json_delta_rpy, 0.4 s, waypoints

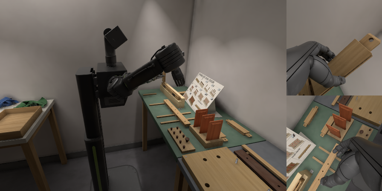R 490 -69 348, 44 65 -62, 17 -74 -65, 63, tips 13 1 104, 18 77 106, 3 77 106, -10 77 102, -23 78 90. L 628 562 198, 98 -19 -1, -19 -98 -4, 40, tips 13 -12 105, 18 -65 105, 4 -65 105, -11 -64 102, -23 -62 92. Base. Camera 14 -938 640, 23 89 -39, 97 -25 0

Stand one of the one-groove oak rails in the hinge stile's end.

{"right": {"position": {"x": -0.1, "y": -0.1, "z": 0.0}, "thumb": {"thumb_x": 0.1, "thumb_y": -0.6, "thumb_z": 0.0}, "index": {"index_x": 0.0, "index_y": -0.2, "index_z": 0.0}, "middle": {"middle_x": 0.0, "middle_y": 0.8, "middle_z": 0.0}, "ring": {"ring_x": 0.0, "ring_y": 0.8, "ring_z": 0.0}, "little": {"little_x": 0.1, "little_y": -0.5, "little_z": 0.5}}, "left": {"position": {"x": -0.7, "y": -0.6, "z": -12.1}, "grip": 0.31, "thumb": {"thumb_x": 1.2, "thumb_y": -36.0, "thumb_z": -12.0}, "index": {"index_x": -0.4, "index_y": 21.4, "index_z": -5.9}, "middle": {"middle_x": 0.5, "middle_y": 10.1, "middle_z": -2.3}, "ring": {"ring_x": 1.2, "ring_y": 4.8, "ring_z": -0.6}, "little": {"little_x": 0.7, "little_y": 2.5, "little_z": -0.1}}, "base": {"forward": -0.1, "left": 0.0, "turn_left": 0.0}}
